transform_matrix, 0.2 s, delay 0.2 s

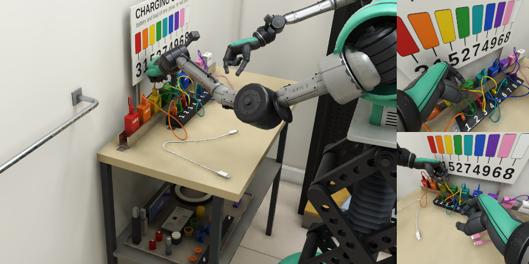R 490 -235 135, -2 62 -79, 100 8 5, 11, tips 15 29 125, 15 65 125, 7 44 74, -10 41 66, -21 39 60. L 649 -73 134, -3 -54 -84, -96 26 -14, 10, tips 15 -29 125, 15 -64 125, 6 -44 74, -10 -40 66, -21 -39 60. Base. Camera 23 1179 744, 33 -80 -50, -92 -40 4
right matrix: -0.093 0.996 -0.015 0.490 0.782 0.083 0.618 -0.235 0.616 0.046 -0.786 0.135; gripper: 0.011; thumb: 0.015 0.029 0.125; index: 0.015 0.065 0.125; middle: 0.007 0.044 0.074; ring: -0.010 0.041 0.066; little: -0.021 0.039 0.060
left matrix: -0.290 -0.957 -0.027 0.649 -0.799 0.258 -0.544 -0.073 0.527 -0.137 -0.839 0.134; gripper: 0.010; thumb: 0.015 -0.029 0.125; index: 0.015 -0.064 0.125; middle: 0.006 -0.044 0.074; ring: -0.010 -0.040 0.066; little: -0.021 -0.039 0.060
base: 0.000 0.000 0.000

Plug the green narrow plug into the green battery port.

right matrix: -0.094 0.995 -0.015 0.490 0.782 0.083 0.618 -0.235 0.616 0.046 -0.786 0.135; index: 0.015 0.065 0.126
left matrix: -0.290 -0.957 -0.026 0.649 -0.799 0.257 -0.544 -0.077 0.527 -0.137 -0.839 0.127; thumb: 0.015 -0.029 0.124; index: 0.015 -0.065 0.125
